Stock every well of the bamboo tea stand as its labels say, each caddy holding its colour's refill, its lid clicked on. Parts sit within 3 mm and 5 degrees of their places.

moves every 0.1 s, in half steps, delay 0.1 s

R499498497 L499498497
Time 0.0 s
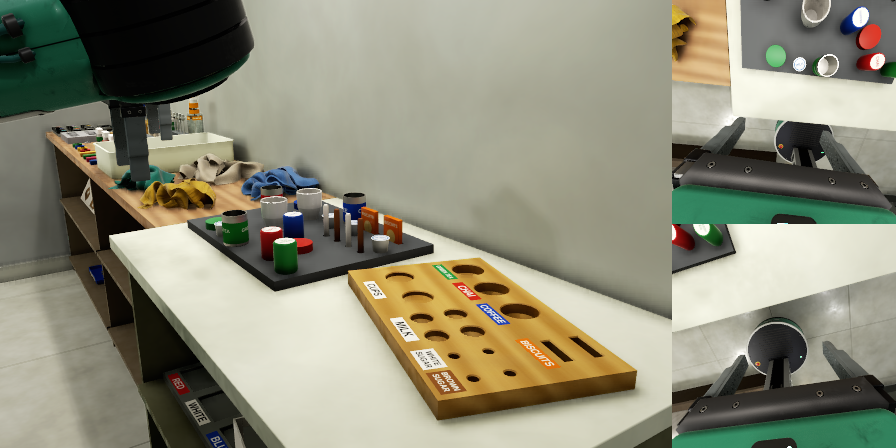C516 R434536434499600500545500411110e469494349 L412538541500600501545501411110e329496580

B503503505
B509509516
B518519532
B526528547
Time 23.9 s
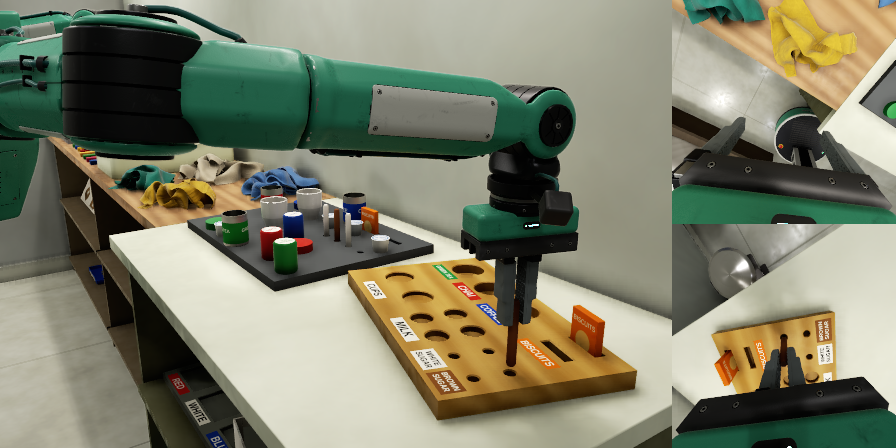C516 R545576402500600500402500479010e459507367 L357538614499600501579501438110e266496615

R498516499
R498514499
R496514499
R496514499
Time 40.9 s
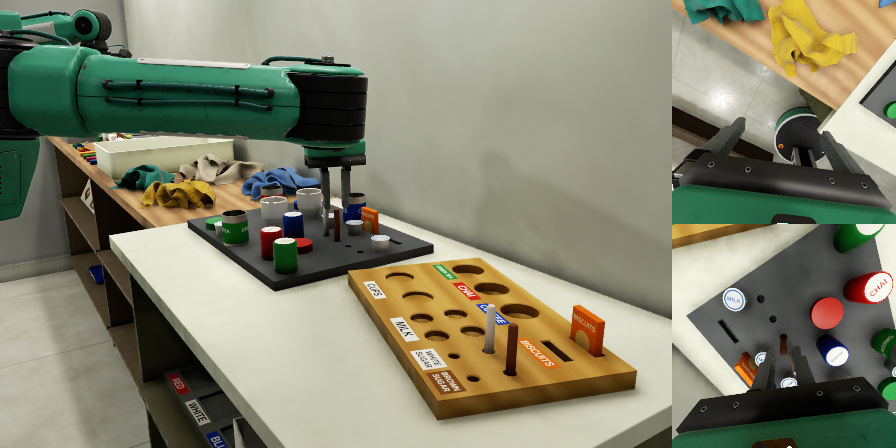C516 R497577533500600500402500479025e494517439 L357538614499600500579501438110e265496615

R498536499e499508508
R498514499
hold
hold
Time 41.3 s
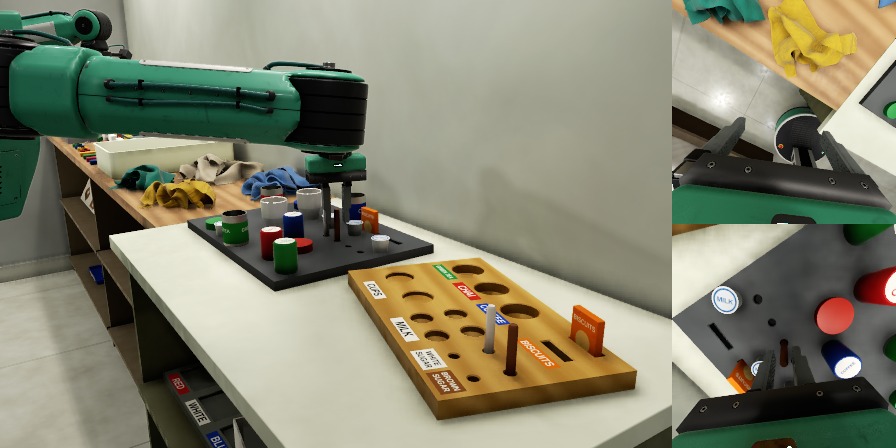C516 R497583533500600500402500479025e494519440 L357538614499600500579501438110e265495615

R498498499500498500483
hold
hold
hold
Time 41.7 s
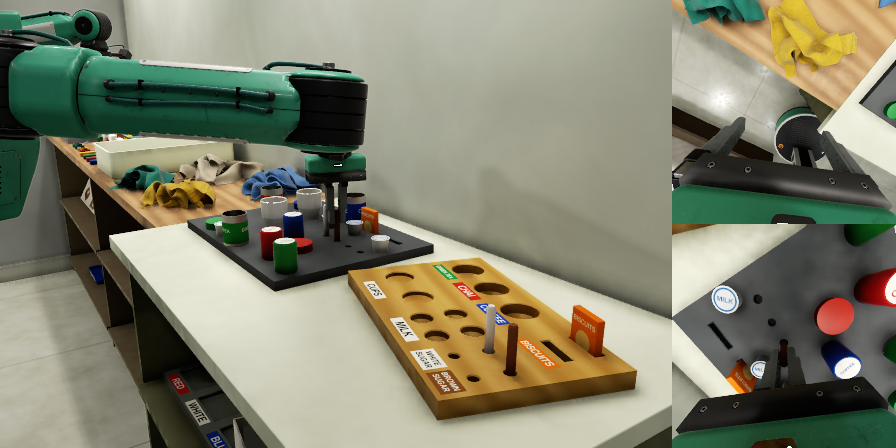C516 R497583533500600500402500478010e494519440 L357538614499600500579501438110e265496615

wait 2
R499484497
R499466497
R499446496
R500434485
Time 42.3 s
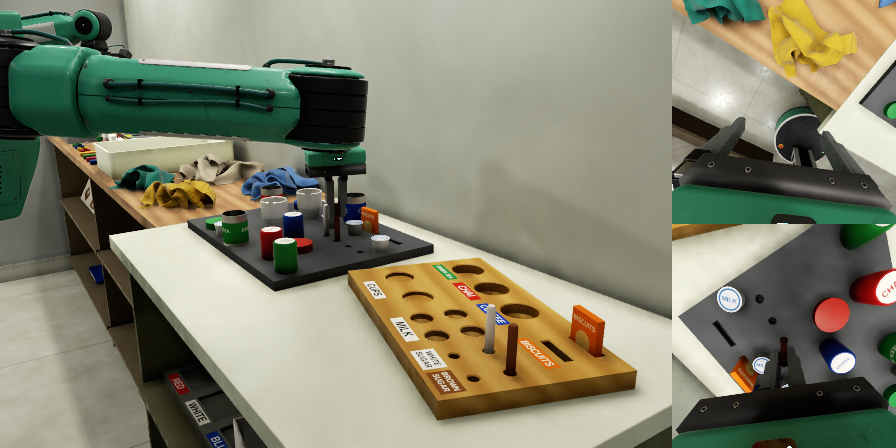C516 R497579533500600500402500478010e494518440 L357538614499600500579501438110e265496615

R509440459
R519454428
R526472405
R527482395
